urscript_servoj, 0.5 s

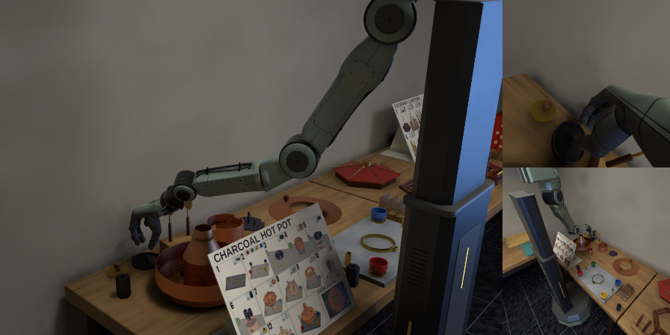R joints -27 23 53 -24 -36 35, 682 275 75, 12 1 -99, 98 13 12, 26, tips 20 34 148, 31 79 150, 8 79 150, -13 48 80. Torso joints 794. Base. Camera -568 1226 872, 62 -71 -34, -75 -66 2
servoj([-0.4793, 0.3973, 0.9229, -0.4220, -0.6250, 0.6041])
rq_move(198)
set_thumb([0.020, 0.034, 0.148])
set_index([0.031, 0.079, 0.150])
set_middle([0.008, 0.079, 0.150])
set_ring([-0.013, 0.048, 0.080])
set_torso([0.794])
set_base([0.000, 0.000, 0.0000])

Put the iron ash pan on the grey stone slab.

servoj([-0.4792, 0.4604, 0.7034, -0.5392, -0.4857, 0.7415])
rq_move(229)
set_thumb([0.020, 0.041, 0.149])
set_index([0.031, 0.068, 0.150])
set_middle([0.008, 0.070, 0.150])
set_base([0.000, 0.000, -0.0002])
